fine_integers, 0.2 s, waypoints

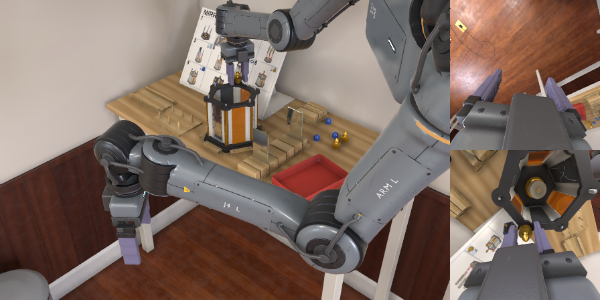R 331 -710 175, 0 0 -100, 91 42 0, 37. L 496 63 247, 0 0 -100, 0 -100 0, 94. Base. Camera 281 712 917, 6 -81 -58, -100 -5 -3
33099,-71002,17485,16939,26425,41,3685,49602,6305,24667,-31414,0,-8,9400,0,0,0

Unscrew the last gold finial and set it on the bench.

33097,-71052,17505,19313,24780,-58,0,49590,6268,24691,-31416,0,1,9400,-14,-2,1
